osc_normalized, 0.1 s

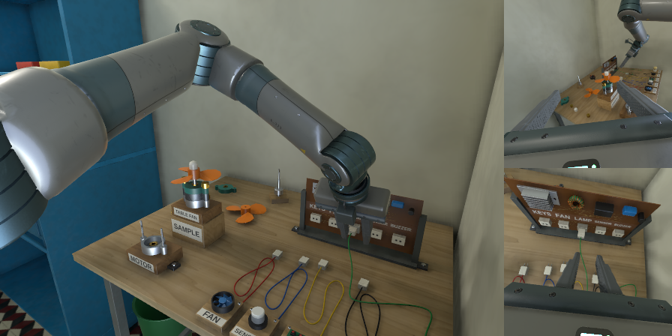R 487 -663 101, 50 -23 -83, -42 -91 0, 36. L 619 53 310, 25 -95 -20, -97 -25 -3, 128. Base. Camera -120 -516 463, 94 13 -33, 13 -99 -1

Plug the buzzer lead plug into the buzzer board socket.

[-0.106, -0.004, -0.048, 0.000, 0.000, 0.000, 0.44, 0.000, 0.000, 0.000, 0.000, 0.000, 0.000, -1.00, 0.000, 0.000, 0.000]
